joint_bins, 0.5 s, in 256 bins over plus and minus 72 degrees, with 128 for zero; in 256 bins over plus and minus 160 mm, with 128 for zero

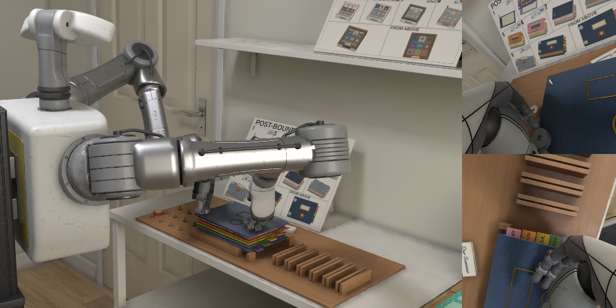R joints 87 43 -91 92 -78 46 -17, 604 60 120, 19 88 -44, -10 -43 -90, 39, tips 14 23 134, 25 78 136, 6 78 135, -11 79 131. L joints 100 52 -119 138 55 -85 156, 527 190 85, 0 1 -100, -73 -68 0, 17, tips 16 -27 122, 17 -74 124, 7 -47 80, -11 -43 71. Torso joints 673. Base. Camera -328 -1236 697, 53 81 -26, 84 -54 3

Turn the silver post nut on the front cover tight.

128 128 128 128 128 128 128 124 128 128 128 128 128 128 128 128 128 128 128 128 130 128 127 128 128 130 129 23 129 124 128 129 133 128 128 128 128 128 128 128 126 128 128 128
